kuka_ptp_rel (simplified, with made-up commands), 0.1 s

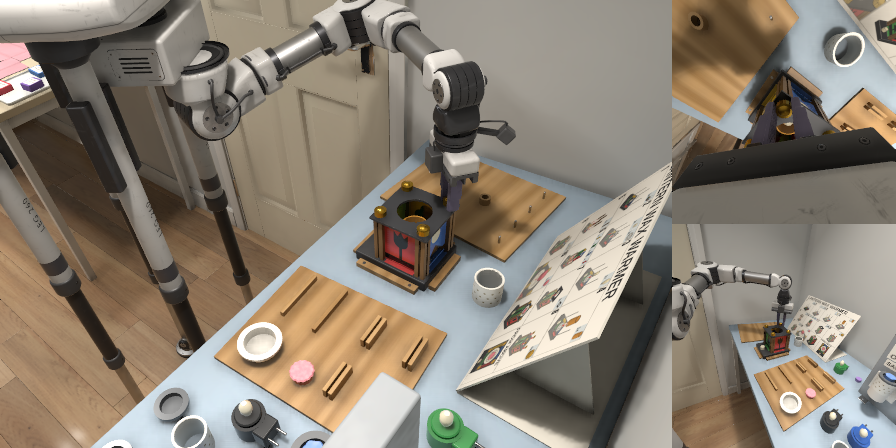R joints -41 105 87 106 75 89 -84, 709 -115 145, 0 0 -100, 32 -95 0, 21. Torso joints 592. Base. Camera 648 -860 754, -15 73 -66, 99 13 -8

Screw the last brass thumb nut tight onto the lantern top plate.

PTP_REL {A1 -0.13, A2 -0.83, A3 -0.67, A4 0.27, A5 0.66, A6 0.67, A7 11.08}
GRIP(0.4)
